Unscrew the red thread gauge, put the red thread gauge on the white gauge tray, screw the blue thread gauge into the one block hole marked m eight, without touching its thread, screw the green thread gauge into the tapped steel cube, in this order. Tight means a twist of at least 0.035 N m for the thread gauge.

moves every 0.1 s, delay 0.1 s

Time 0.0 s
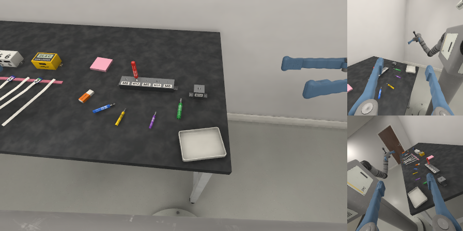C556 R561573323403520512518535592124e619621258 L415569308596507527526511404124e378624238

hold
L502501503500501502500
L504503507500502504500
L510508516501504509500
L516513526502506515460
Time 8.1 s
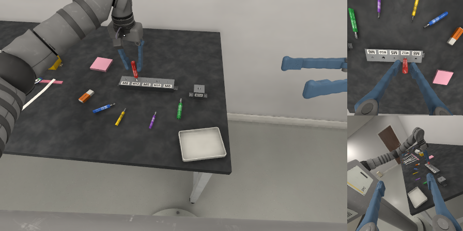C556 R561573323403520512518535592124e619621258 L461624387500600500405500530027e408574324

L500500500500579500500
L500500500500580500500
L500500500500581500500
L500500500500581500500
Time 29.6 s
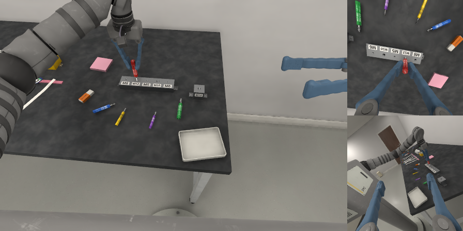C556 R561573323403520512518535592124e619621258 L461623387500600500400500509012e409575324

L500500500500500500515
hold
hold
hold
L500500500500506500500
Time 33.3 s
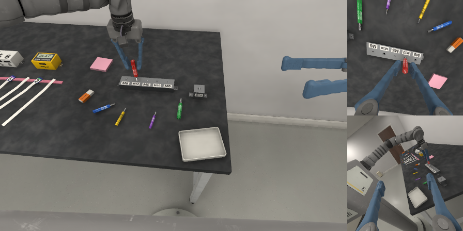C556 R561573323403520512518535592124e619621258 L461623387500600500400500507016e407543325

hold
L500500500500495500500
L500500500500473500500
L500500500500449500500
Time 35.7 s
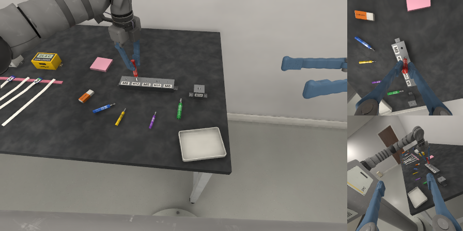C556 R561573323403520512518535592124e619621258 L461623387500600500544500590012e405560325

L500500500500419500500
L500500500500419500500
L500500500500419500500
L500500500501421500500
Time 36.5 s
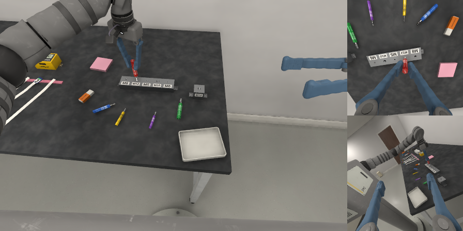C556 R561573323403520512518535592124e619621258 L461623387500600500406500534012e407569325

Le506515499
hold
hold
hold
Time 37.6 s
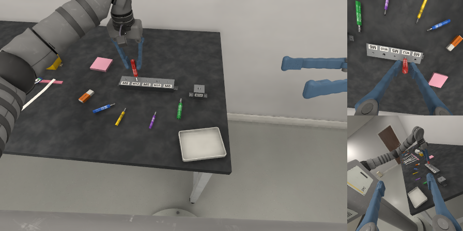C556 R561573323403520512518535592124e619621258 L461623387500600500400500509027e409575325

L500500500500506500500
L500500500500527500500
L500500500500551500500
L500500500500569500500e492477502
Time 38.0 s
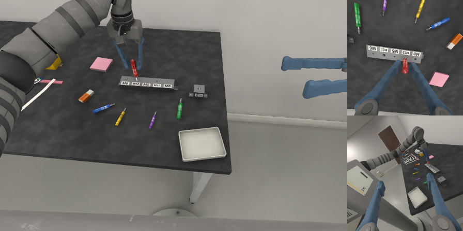C556 R561573323403520512518535592124e619621258 L461623387500600500401500517027e408574325

L500499500500577500500
L500499500500580500500
L500500500500581500500
L500500500500581500500
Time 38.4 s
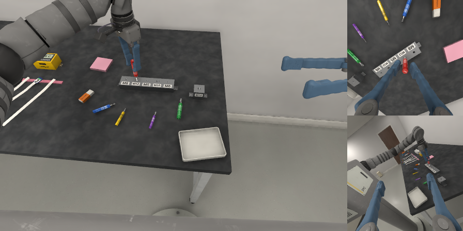C556 R561573323403520512518535592124e619621258 L461622387500600500443500582027e406567325

L500500500500581500500
L500500500499581500500
L500500500499581500500
L500499500500581500500
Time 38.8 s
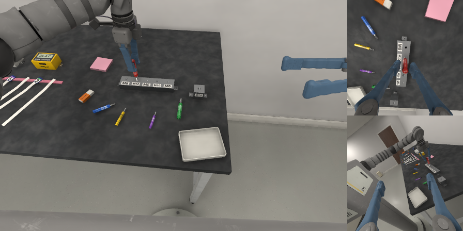C556 R561573323403520512518535592124e619621258 L461623387500600500529500596027e405561325

L500499500500581499500
L499500500500581500500
L499500500500581500500e499489500
L500500500500581500500e500490500
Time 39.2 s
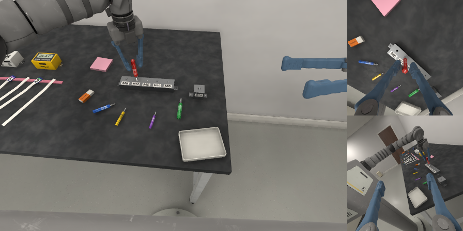C556 R561573323403520512518535592124e619621258 L461622387500600500593500537027e405556326

L500500500500581500500
L500500500500581500500
L500500500500581500500
L500499500500581500500
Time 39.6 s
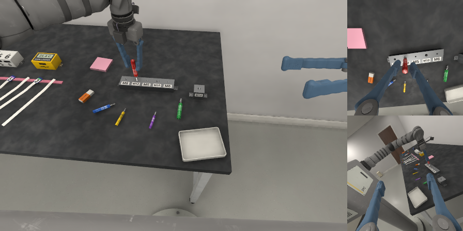C556 R561573323403520512518535592124e619621258 L461623387500600500587501451027e405552326

L500500500500581500500
L500500500500581500500
L500500500499581500500
L500499500499581500500
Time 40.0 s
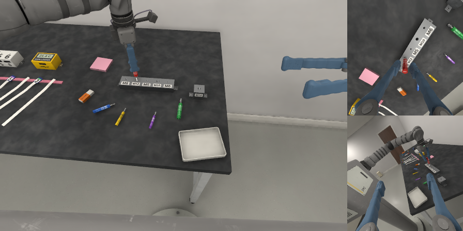C556 R561573323403520512518535592124e619621258 L461623387500600501516501401027e405548325

L500500500499581500500
L500500500500582500500
L500500500500582500500
L500500500500582500500
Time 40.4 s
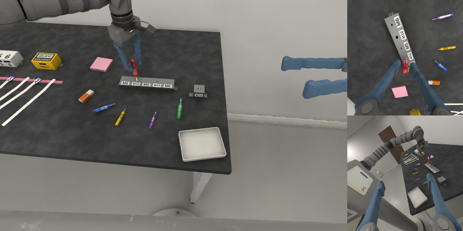C556 R561573323403520512518535592124e619621258 L461622387500600500433500426027e406545325

L500500500500575500473
L500500500500554500500
hold
hold
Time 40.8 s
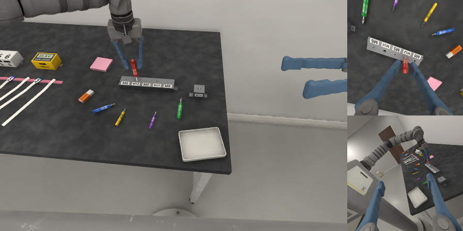C556 R561573323403520512518535592124e619621258 L461623387500600500400500498027e407542325

hold
hold
L500499500500495500500
L500499500500473500500e499506500
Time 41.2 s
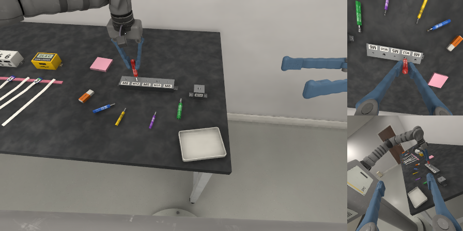C556 R561573323403520512518535592124e619621258 L461623387500600500400500509012e407542325

L500499500500449500500
L500499500500431500500
L500499500500423500500
L500499500500420500500
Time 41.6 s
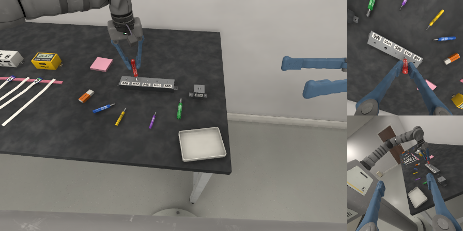C556 R561573323403520512518535592124e619621258 L461623387500600500406500467012e406544325

L500499500500419500500
L500499500500419500500
L500499500500419500500
L500499500500419500500
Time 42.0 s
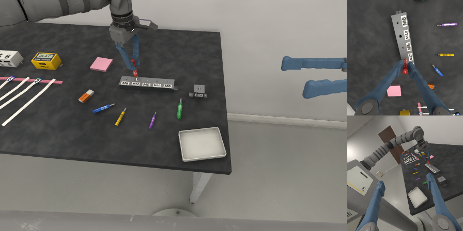C556 R561573323403520512518535592124e619621258 L461623387500600500466500406012e406546325

L500499500500419500500
L500499500500418500500e497513500
L500499500500418500500
L500499500500419500500
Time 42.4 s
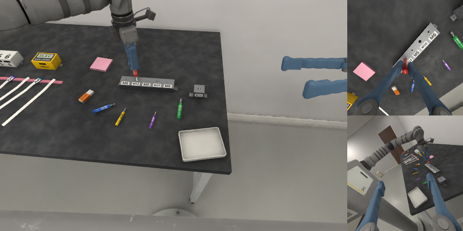C556 R561573323403520512518535592124e619621258 L461622387500600500552500415012e405549326

L500499500500419500500
L500499500500419500500
L500499500500419500500
L500499499500419500500
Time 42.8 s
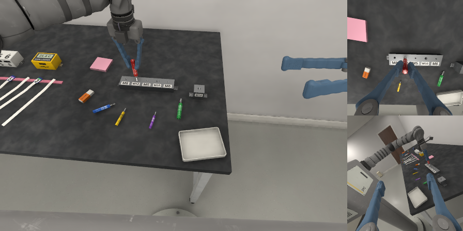C556 R561573323403520512518535592124e619621258 L461622387500600500599500488012e405554326

L500499499500419500500
L500499499500418500500e500517499
L500499500500418500500
L501499500500418500500
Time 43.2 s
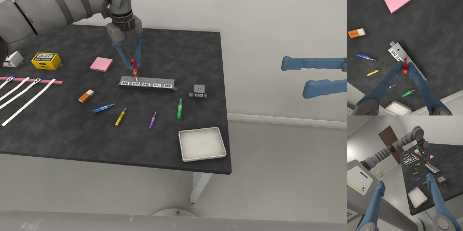C556 R561573323403520512518535592124e619621258 L461622387500600500571500570012e405558325

L501499500500419500500
L501499500500419500500
L501499500500419500500
L501499500500419499500
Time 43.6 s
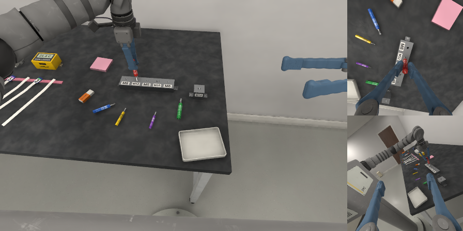C556 R561573323403520512518535592124e619621258 L461622387500600500489500599012e405563325

L501499500500421499500
L501499500500428499500
L501499500500436500500
L501499500500446500500e508522498
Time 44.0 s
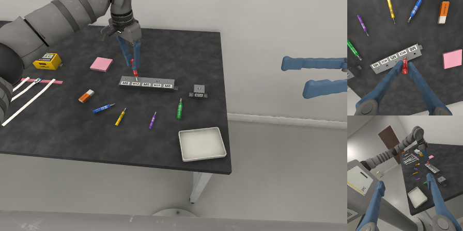C556 R561573323403520512518535592124e619621258 L461622387500600500417500556012e406568325

L500499500500463500500e507521498
hold
hold
hold
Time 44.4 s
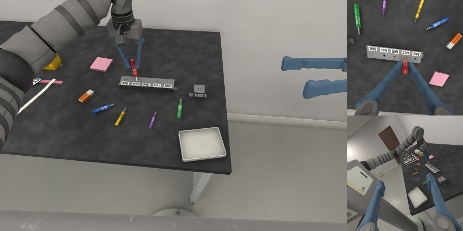C556 R561573323403520512518535592124e619621258 L461622387500600500401500512012e408574325

hold
hold
L500499500500499500515
hold
hold
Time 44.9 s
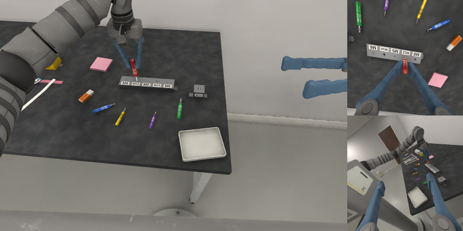C556 R561573323403520512518535592124e619621258 L461622387500600500400500509013e409574325

L500500500
L500501500500506499500
L500501500500528499500
L500501500500552500500
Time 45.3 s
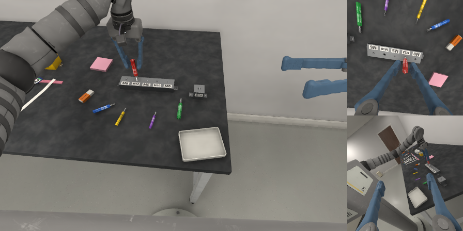C556 R561573323403520512518535592124e619621258 L461622387500600500401500512027e409574325

L500500500500569500500e492477502
L500499500500577500500
L500500500500579500500
L500500500500580500500
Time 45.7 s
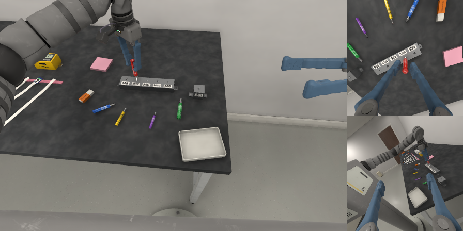C556 R561573323403520512518535592124e619621258 L461622387500600500434500575027e407569325

L500500500500581500500
L500500500500581500500
L500500500500581499500
L500500500500581500500
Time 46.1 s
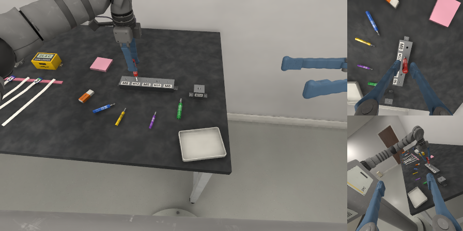C556 R561573323403520512518535592124e619621258 L461622387500600500518500598027e405562325

L499499500500581500500
L500499500500581500500
L500500500500581500500
L500500500500581500500
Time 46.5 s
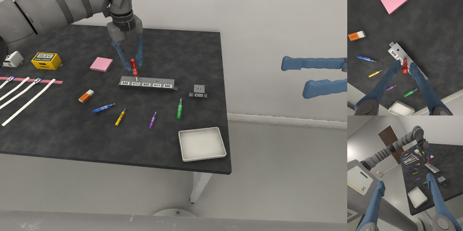C556 R561573323403520512518535592124e619621258 L461622387500600500588500548027e405557326

L500500500500581500500e500490500
L500500500500581500500
L500500500499581500500
L500500500500581500500
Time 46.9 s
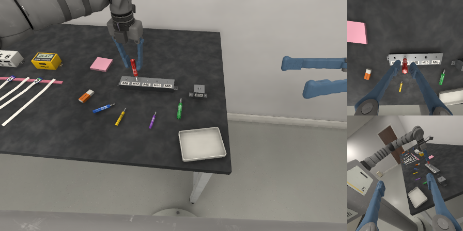C556 R561573323403520512518535592124e619621258 L461622387500600500592500461027e405553326

L500499500500581500500
L500500500500582500500
L499500500500582500500
L500500500500581500500
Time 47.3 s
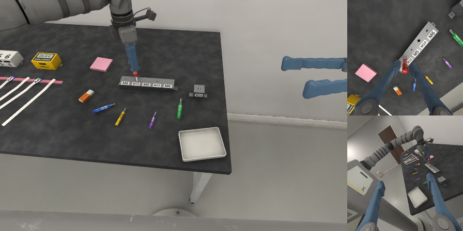C556 R561573323403520512518535592124e619621258 L461622387500600500527501404027e405549325

L500499500500581500500
L500500500499581500500
L500500501500581500500
L500500501500581500500
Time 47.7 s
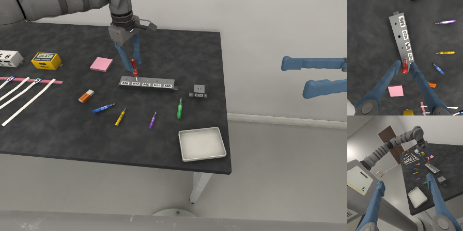C556 R561573323403520512518535592124e619621258 L461622387500600500442500419027e406545325

L500500500500581500500
L500500500500576500473
L500500500500554500500
L500500500500530500500
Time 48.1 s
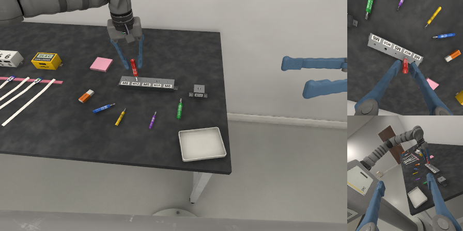C556 R561573323403520512518535592124e619621258 L461622387500600500400500492027e406543325

hold
hold
hold
hold
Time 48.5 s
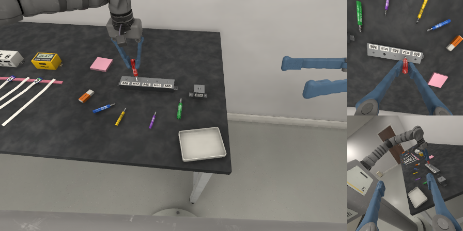C556 R561573323403520512518535592124e619621258 L461622387500600500400500509012e407542325

hold
L500500500500495500500
L500500500500476500500e499505500
L500500500500456500500e499507500
L500500500500440500500e499508500
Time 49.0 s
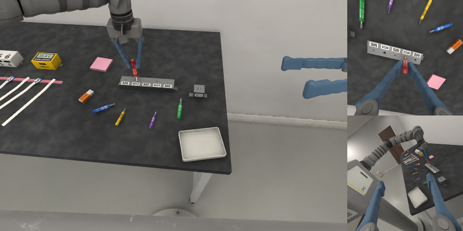C556 R561573323403520512518535592124e619621258 L461622387500600500400500496012e406542325

L500500500500433500500e499508500
L500500500500430500500
L500500500500430500500
L500500500500429500500
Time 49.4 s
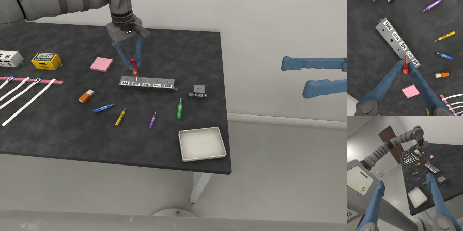C556 R561573323403520512518535592124e619621258 L461622387500600500428500431012e406545325

L500500500500429500500
L500500500500429500500
L500500500500429499500
L500500500500429499500
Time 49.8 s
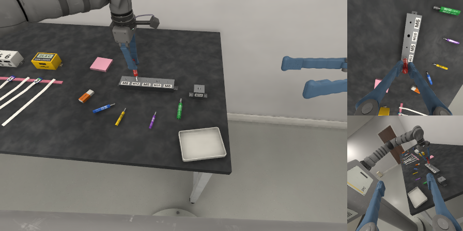C556 R561573323403520512518535592124e619621258 L461622387499600500498500400012e406547326

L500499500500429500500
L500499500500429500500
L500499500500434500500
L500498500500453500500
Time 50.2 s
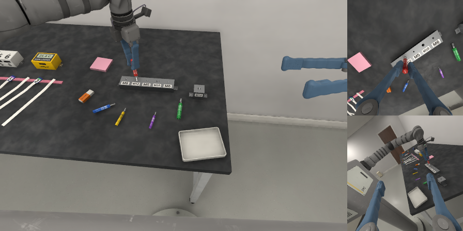C556 R561573323403520512518535592124e619621258 L461622387500600500569500428012e405549325

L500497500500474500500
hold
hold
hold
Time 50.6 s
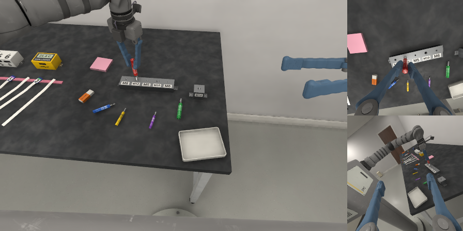C556 R561573323403520512518535592124e619621258 L461621387500600500588500453014e405551326

hold
L500499500
L501497500
L502493499
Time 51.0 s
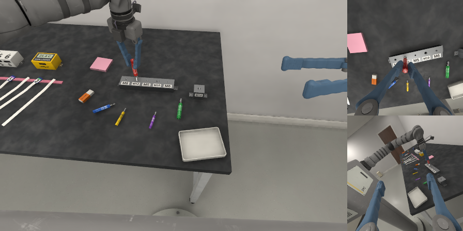C556 R561573323403520512518535592124e619621258 L461621387500600500588500453012e405551326

L506489493501502498500e493500497
L512487486503505496500
L521488474505510492500
L531491464507514489500
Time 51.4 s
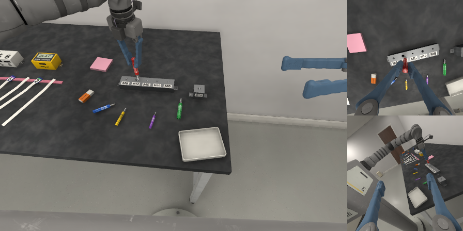C556 R561573323403520512518535592124e619621258 L463618385502600502587499450012e403550325

L539495454509517487500
L544498448510519485500
L547501445510521484500
L548502444510521483500
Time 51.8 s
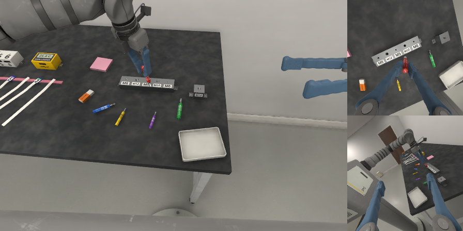C556 R561573323403519512518535592124e619621258 L476616371517598511576494435012e394554321

L549503443509521483500
L549504443510521483500
L548506443510521483500
L549507443510521483500
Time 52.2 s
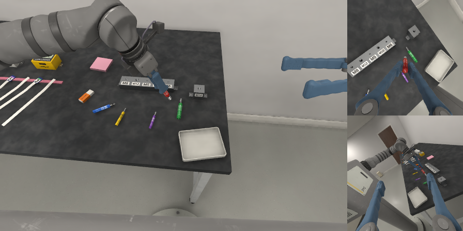C556 R561573323403519512518535592124e619621258 L491618353536592516557491418012e388562317

L548508443510521484500
L548508443510521484500
L547509444510521484500
L546511446510520484500
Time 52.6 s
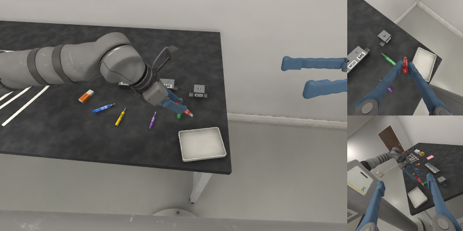C556 R561573323403519512518535592124e619621258 L506620335555582515535493407012e388572315

L540513453509518486500
L532514461507515488500
L521512474505510492500
L512510485503506495500
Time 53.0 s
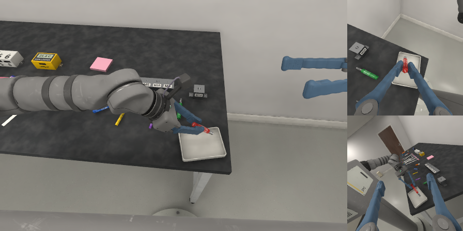C556 R561573323403520512518535592124e619621258 L519624320569572511516499401012e390583313

L506506493
L502504497500501499500
hold
hold
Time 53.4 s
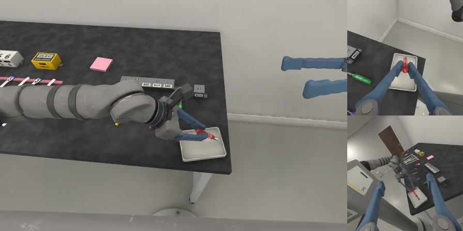C556 R561573323403520512518535592124e619621258 L521626318571569509513500401012e391587312

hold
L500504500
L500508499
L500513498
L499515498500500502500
